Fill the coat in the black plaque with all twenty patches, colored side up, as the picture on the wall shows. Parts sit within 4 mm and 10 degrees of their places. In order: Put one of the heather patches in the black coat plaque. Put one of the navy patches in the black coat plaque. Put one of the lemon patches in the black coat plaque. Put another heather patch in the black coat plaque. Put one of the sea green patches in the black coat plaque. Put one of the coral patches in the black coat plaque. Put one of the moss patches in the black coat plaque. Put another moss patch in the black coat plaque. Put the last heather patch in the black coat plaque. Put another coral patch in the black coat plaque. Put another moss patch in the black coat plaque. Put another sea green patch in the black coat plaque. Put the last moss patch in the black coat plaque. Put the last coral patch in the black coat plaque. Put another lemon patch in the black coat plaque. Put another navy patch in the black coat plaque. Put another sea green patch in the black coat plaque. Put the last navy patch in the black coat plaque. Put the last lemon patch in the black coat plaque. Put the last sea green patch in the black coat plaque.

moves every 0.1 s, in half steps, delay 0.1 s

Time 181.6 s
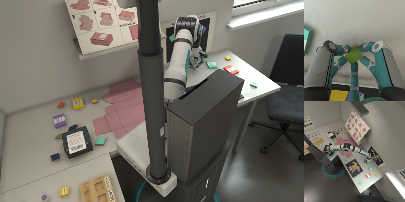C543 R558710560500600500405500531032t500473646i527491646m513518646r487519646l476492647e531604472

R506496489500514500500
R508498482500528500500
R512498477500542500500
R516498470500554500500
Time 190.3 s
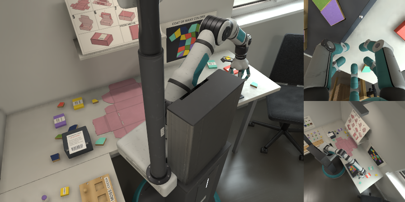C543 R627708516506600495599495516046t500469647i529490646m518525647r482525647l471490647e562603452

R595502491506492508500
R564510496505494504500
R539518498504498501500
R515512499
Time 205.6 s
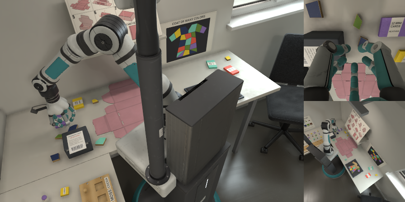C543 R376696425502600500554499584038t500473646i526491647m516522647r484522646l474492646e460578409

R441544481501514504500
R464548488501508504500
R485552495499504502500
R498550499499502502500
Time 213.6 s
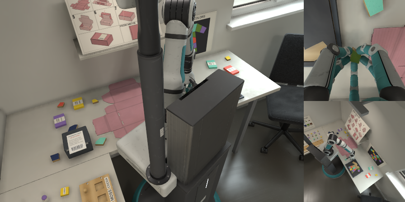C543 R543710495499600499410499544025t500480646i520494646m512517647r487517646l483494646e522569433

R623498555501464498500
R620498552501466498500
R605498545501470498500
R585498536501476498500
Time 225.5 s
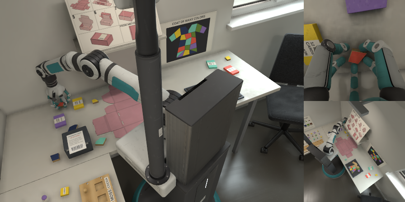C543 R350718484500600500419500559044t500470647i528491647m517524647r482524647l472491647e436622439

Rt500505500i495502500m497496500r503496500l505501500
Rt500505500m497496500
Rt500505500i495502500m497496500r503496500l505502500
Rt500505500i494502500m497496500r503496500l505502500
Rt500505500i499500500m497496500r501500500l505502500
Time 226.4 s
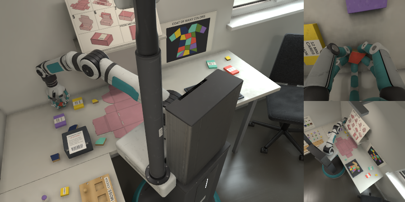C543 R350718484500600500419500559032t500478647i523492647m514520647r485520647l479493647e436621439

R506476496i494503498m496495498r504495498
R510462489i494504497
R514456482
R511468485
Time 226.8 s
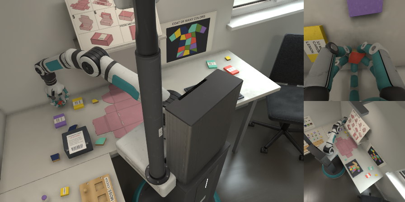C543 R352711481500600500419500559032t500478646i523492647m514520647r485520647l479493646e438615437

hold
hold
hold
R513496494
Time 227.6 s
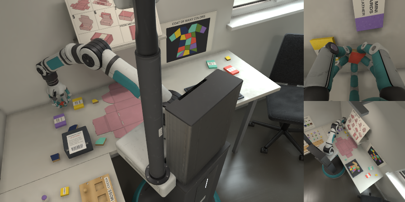C543 R361710474500600500422500562032t500478646i523492647m514520647r485520647l479493646e443602433

R597498435500512500500
R610498435500514500500
R618498442498514499500
R626498455498514499500t500501500i495505498r504495497
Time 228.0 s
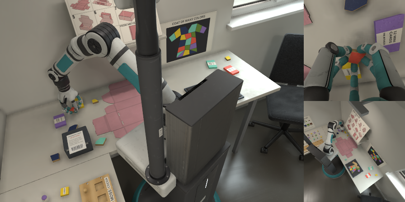C543 R383710461499600500428499570032t500478646i523492647m514520647r485520647l479493646e456584425

R630498469499516497500
R632500482499516497500
R632500497498516499500
R632498509500514500500t500502499
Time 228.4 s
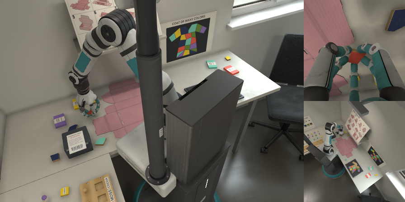C543 R411710456499600500437500578032t500477647i523492647m514520647r485520647l479493646e472573421

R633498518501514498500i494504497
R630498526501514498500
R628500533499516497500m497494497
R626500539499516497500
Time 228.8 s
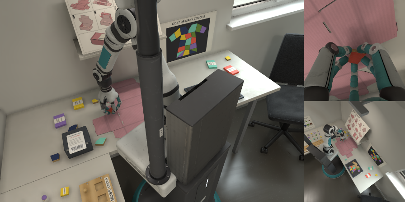C543 R439710462499600500446500584032t500477646i523492647m514520647r485520647l479493646e487567420

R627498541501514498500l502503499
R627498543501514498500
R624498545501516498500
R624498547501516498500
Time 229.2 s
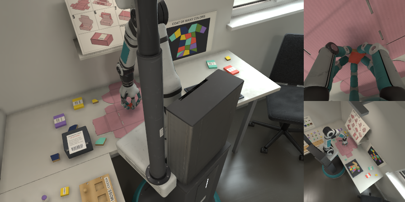C543 R466710471499600499456500590030t500478646i522493647m514519647r485519646l479494646e497565420

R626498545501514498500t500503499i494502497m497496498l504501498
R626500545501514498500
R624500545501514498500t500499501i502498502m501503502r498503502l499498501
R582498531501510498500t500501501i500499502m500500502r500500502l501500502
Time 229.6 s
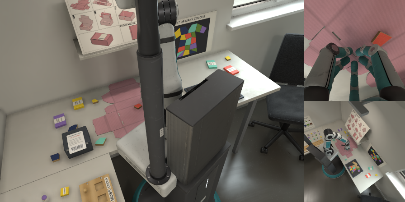C543 R492710480499600500466500594023t500480646i517495645m511515645r489516645l482495645e505565422

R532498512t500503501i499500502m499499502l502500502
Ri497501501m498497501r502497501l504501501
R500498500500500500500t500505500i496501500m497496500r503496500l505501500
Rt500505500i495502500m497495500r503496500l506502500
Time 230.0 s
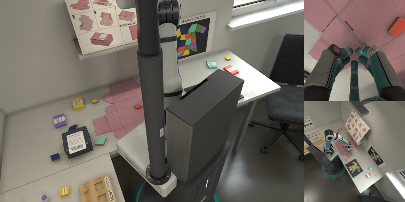C543 R496710481499600500468500595019t500483647i516495647m510514647r489515647l484495647e506565422

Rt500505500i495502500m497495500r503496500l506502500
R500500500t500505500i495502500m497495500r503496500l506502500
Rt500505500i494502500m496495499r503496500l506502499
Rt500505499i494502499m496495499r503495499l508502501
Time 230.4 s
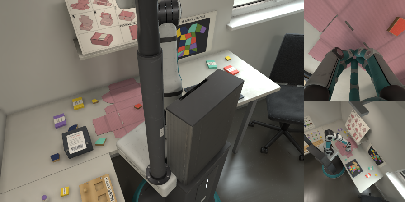C543 R496710481499600500468500595008t500488647i511496648m507509648r492511647l489497648e506565422

Rt500501499i496501500m497496501r501498499l506502501
R490494497500502500500t500496499i504499498m503503499r499502499l496498498
R473490491500504500500t500493499i507498498m505506498r497505499l489496498
R444492484500508500500t500491499i510497498m507509497r495507499l488496497
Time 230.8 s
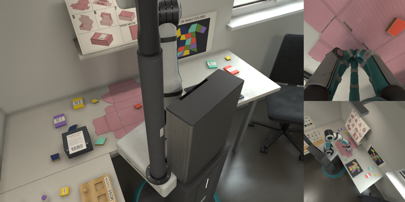C543 R493709481499600500469500595012t500486647i513496647m507510647r492512647l488496648e505565421

R419496478501512498500t500489500i512496500m508510499r493509500l487496498
R405500475501514498500t500488500i512496500m508511500r493510500l489496499
R403500475500514500500t500491500i510497500r494508500l491497499
R425510480499512502500t500494500l494498500
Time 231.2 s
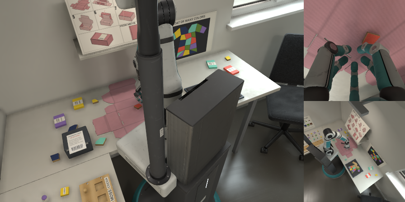C543 R474708476501600500478500598038t500472646i525492646m516522646r484522646l475492646e500565420

R453520489499508502500m502503500
R478516495
hold
hold
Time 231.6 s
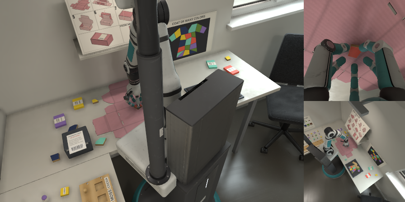C543 R468711474500600500482500598044t500470647i529491646m518524646r483524646l472491646e496566423

hold
R506512500
R508522501
R508524502500502500500
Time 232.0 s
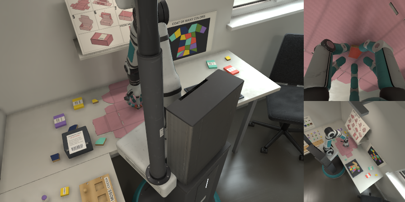C543 R468714474500600500482500598044t500470647i529491646m518524646r483524646l472491646e496567425

R504520501
R502516501
R503512499
hold
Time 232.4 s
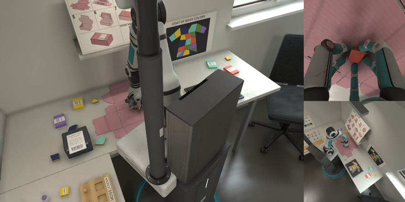C543 R469717474500600500483500599044t500470646i529491646m518524646r483524646l472491646e494568428

R503504499t500501500i499500500m499499500r500499500l501500500
Rt500505500i496501500m497497500r502497500l504501500
hold
Ri496501500m498497500r502497500l504501500
Rt500505500i496501500m498496500r502496500l504501500
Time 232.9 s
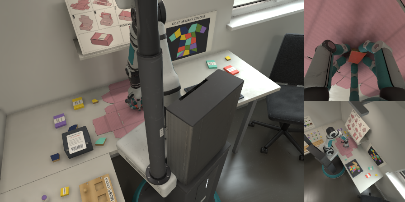C543 R469717474500600500483500599039t500473647i526492646m516522646r484522646l475492646e494568428

Rt500505500i496501500m498496500r502497500l504501500
Rt500505500i496501500m498496500r503496500l504502500
Rt500505500i501500500m497496500r500501500l504502500
Rt500502499i497501499m498498499r502498499l503501499
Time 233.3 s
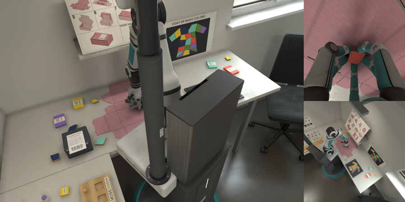C543 R469717474500600500483500599033t500477647i525492647m514520647r485521647l478493647e494568428

Rt500503498i495502498m497496498r503496498l504502498
R502504501i494502497
R502494501i495502498r503496498
R503480499m497497498
R503464499
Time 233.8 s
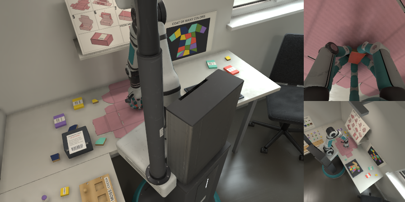C543 R469716474500600500483500599032t500477646i524492646m514519647r485520647l479493647e495567426

R503458499
R501470498
hold
hold
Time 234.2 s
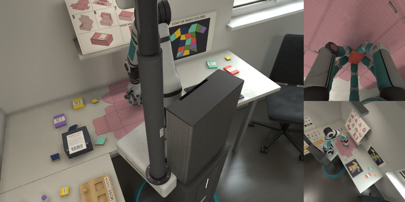C543 R469710474500600500483500598032t500477646i524492646m514520646r485520647l479493647e498565421

hold
R502500501
hold
R501500503
hold
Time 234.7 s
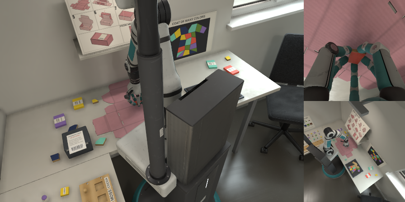C543 R469710474500600500483500599032t500477646i524492646m514520646r485520647l479493647e498565422

R502500501
hold
hold
R514498502
R529498507
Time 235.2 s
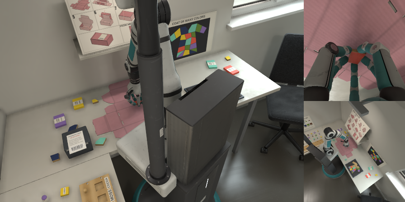C543 R470710475500600500483500598032t500477646i524492646m514520646r485520647l479493647e498565422

R553498517500502500500
R578498525500504500500
R601500531500506500500
R619500536500506500500i496503498m498495498l503502498
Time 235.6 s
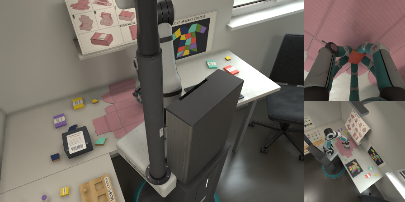C543 R485710480500600500485500599032t500477646i524492646m514520646r485520647l479493647e503565423

R626500539501506498500
R627498541501506498500
R627498541501506498500
R627500541501506498500
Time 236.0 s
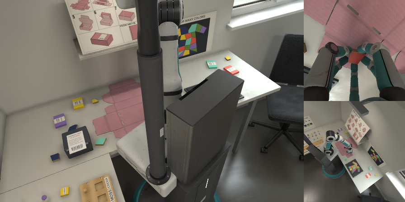C543 R512710489499600500490500599032t500477646i524492646m515519646r485520646l479493646e511566427

R628500540501506498500
R628500540
R627498541501504498500
R627498541501506498500
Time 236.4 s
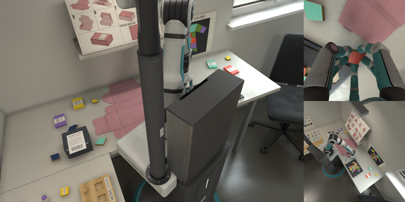C543 R539710497499600500493500600032t500477646i524492646m515519646r485520646l479493646e521570435

R626500541501506496500
R622500538501506496500
R607498533501506498500
R587498528
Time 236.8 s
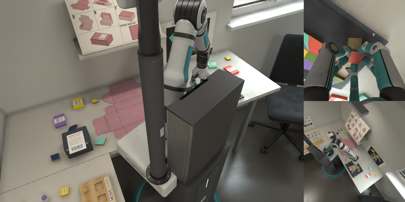C543 R565710505499600500498500600032t500477646i524492646m515519646r485520646l479493646e532576441

R559502519501502498500
R534506511501502498500
R513512504
R502516501
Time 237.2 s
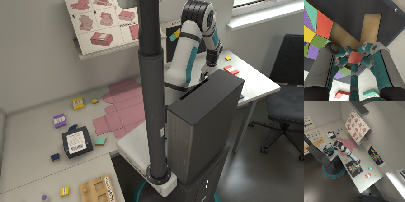C543 R574712509499600500499500600032t500477646i524492646m515519646r485520646l479493646e537579445

R499514497
R499508497t500501499i497502498m498497498r503497498l502502499
Rt500501500i499501500m499499500r501499500l501501500
R498500499t500499500i501500500m500501500r499500500l499500500
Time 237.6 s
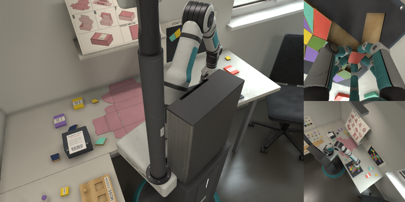C543 R574714508500600500499500600032t500477646i524492646m515519646r486520646l479493646e537580446

Rr499501500
Rt500499500i501500500m501501500l499500500
Rt500499500r499501500l499500500
Rt500497500i503499500m502502500r498503500l497499500
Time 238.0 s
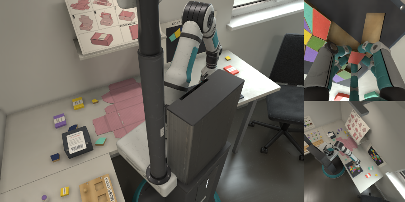C543 R574714509500600500499500600035t500476646i525492647m515521647r484521647l477492646e537580446

Rt500495500i504499500m503504500r497504500l495498500
Rt500495500m502503500r498503500l495498500
Rl496499500
hold
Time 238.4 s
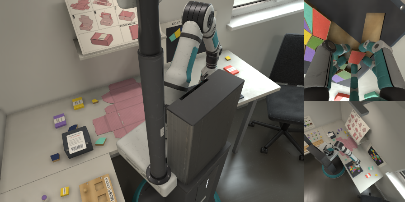C543 R574714509500600500499500600044t500470647i529491647m518524647r482524647l472491646e537580446

hold
hold
hold
R499496497
R497496497
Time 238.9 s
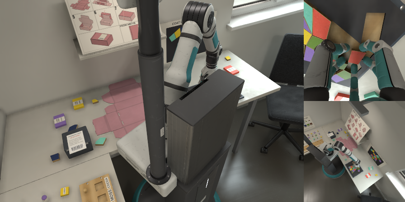C543 R574714508500600500499500600044t500470647i529491647m518524647r482524647l472491646e537580446

hold
hold
hold
R498496499498500493500
R498492499494500481500
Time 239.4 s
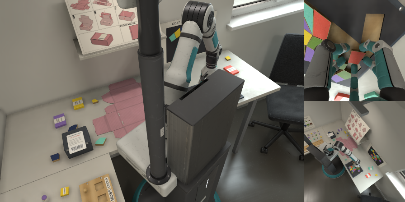C543 R574714508500600500499500600044t500470646i529491647m518524647r482524647l472491646e536580446

R498490499490500472500
R503490499491500470500
R504492499493500475500
R508496496496500486500
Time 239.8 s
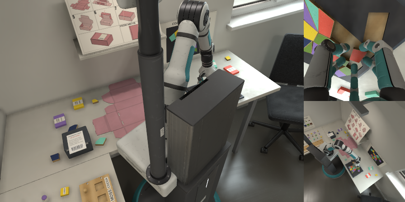C543 R575712508519598494500506600044t500470646i529491647m518524647r482524647l472491646e532579447

R509498492
R509500490
R509498492
R509498492
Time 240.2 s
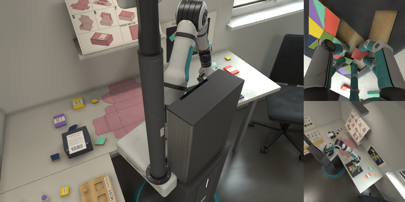C543 R577712507523597493500507600044t500470646i529491647m518524647r482524647l472491646e532579447

R507498492
R508498490
R509498490
R508498494
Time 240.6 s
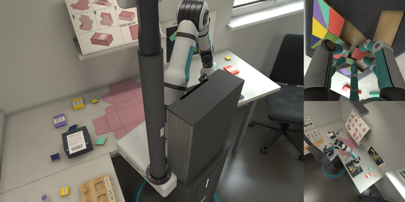C543 R579712505523597493500507600044t500470647i529491647m518524647r482524647l472491646e533579446

R506500496
R503500497
hold
R498498499
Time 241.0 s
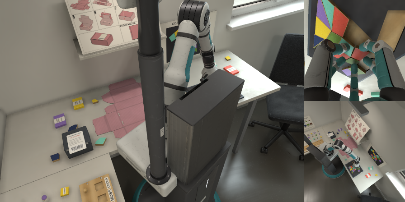C543 R580712505523597493500507600044t500470646i529491647m518524647r482524647l472491646e533579446

R493498502
hold
hold
hold
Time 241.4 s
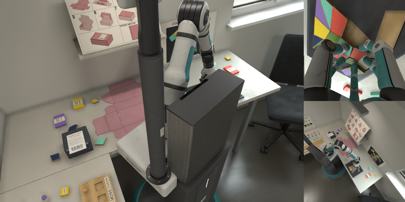C543 R579712505523597493500507600044t500470646i529491647m518524647r482524647l472491646e533579446

R499488497
R496478499t500502500i498501500m499498500r501499500l501500500
R486478498t500505500i495502500m496495500r503496500l504502500
R470484496504502501500t500508500i491503500m495493500r505493500l508503500
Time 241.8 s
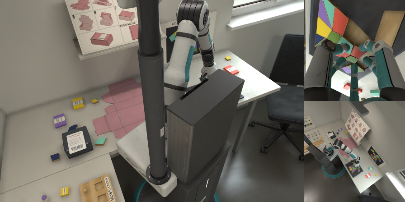C543 R578709505523597493500507600041t500472647i528491647m517523647r483524647l472491646e532577444

R445492495507504504500t500510500i489503500m493491500r507491500l510503500
R420496493509504505500t500511500i488503500m493491500r507490500l511503500
R396498491511504506500t500505500i494502500m496495500r504496500l505501500
R377498490515506507500t500505500i495502499m497496499r504495499l505502500
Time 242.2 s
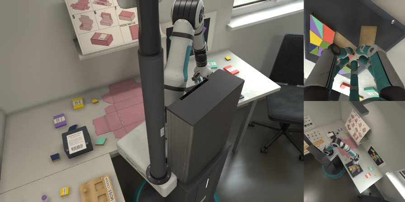C543 R562708504520598499503501600018t500484647i516495647m510513647r489514647l483494647e525573440

R371498490514506509500t500502499i496502498m497496498r503497498l503501499
R368498491514506509500t500504498i494502497m496495497r503495497l505502497
R368500491516508509500t500501500i499500500m500499500r501499500l502501500
R368500491515508511500t500502499i497501499m499498499r501498499l503501499
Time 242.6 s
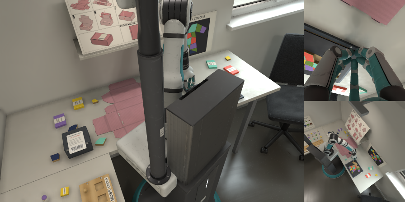C543 R533708503515598509508490599010t500487645i512496645m507510645r492511645l487496645e515568433

R368500491513506511500i498501499m499498499r502498499l503501499
R368500491513506511500t500500501i501500501m501501501r500501501l500500501
R368498491515506511500t500501500i498501499m499499499r501499499l501500499
R368498491515506513500i497501499m498498499r501498499l502501499
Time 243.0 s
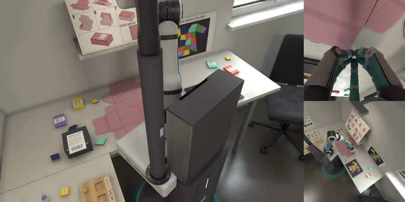C543 R505708501509598518514480597010t500487646i512496646m507510646r492511646l487496646e506566427

R368500491513506513500t500499501i501500501m501501501r500501501l499500501
R368500491513506511500t500499501
R368500491513506511500
R368500491515506513500i501500500
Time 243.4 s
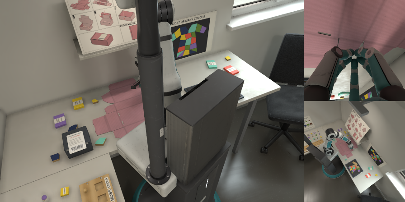C543 R476708499503596528521472594012t500486647i513496647m508511647r492512647l486496647e498566426

R368500493515506513500
R368500491513506513500
R368500491513506513500
R368500491513506513500
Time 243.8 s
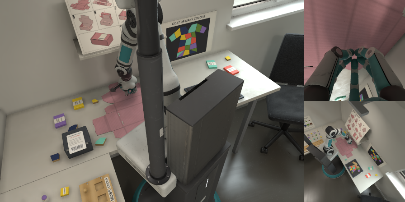C543 R448708497497593537528465589012t500486647i513496647m508511647r492512647l486496647e488569426

R368500493513506513500
R370498493513504513500
R372498492513504513500
R377498491512506514500
